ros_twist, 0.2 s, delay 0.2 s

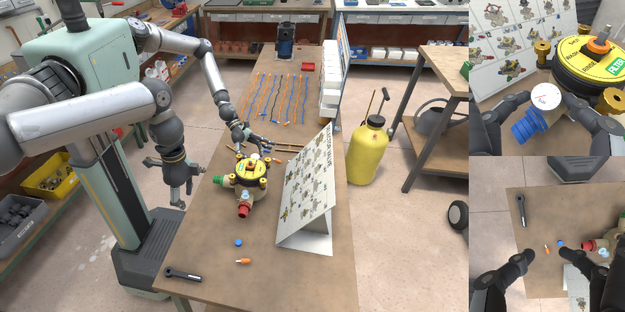R 452 -298 289, 1 0 -100, -1 100 0, 32, tips 0 -26 145, 23 98 133, 0 24 147, -23 103 129. L 578 103 117, 62 -61 -49, -70 -71 0, 43, tips 0 31 145, 23 -101 130, 0 -30 147, -23 -102 130. Base. Camera 723 -735 857, -20 73 -65, 97 23 -5

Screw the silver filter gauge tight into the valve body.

right_twist: {linear: {x: 0.000, y: 0.000, z: 0.000}, angular: {x: 0.00, y: 0.00, z: 0.00}}
right_gripper: {position: 0.032}
right_thumb: {thumb_x: 0.000, thumb_y: 0.000, thumb_z: 0.000}
right_index: {index_x: 0.000, index_y: 0.000, index_z: 0.000}
right_middle: {middle_x: 0.000, middle_y: 0.000, middle_z: 0.000}
right_ring: {ring_x: 0.000, ring_y: 0.000, ring_z: 0.000}
left_twist: {linear: {x: 0.011, y: -0.003, z: -0.004}, angular: {x: 0.01, y: -0.02, z: -1.14}}
left_gripper: {position: 0.023}
left_thumb: {thumb_x: 0.000, thumb_y: -0.027, thumb_z: -0.012}
left_index: {index_x: 0.000, index_y: 0.026, index_z: 0.018}
left_middle: {middle_x: 0.000, middle_y: 0.049, middle_z: -0.017}
left_ring: {ring_x: 0.000, ring_y: 0.023, ring_z: 0.016}
cmd_vel: {linear: {x: 0.000, y: 0.000}, angular: {z: 0.00}}
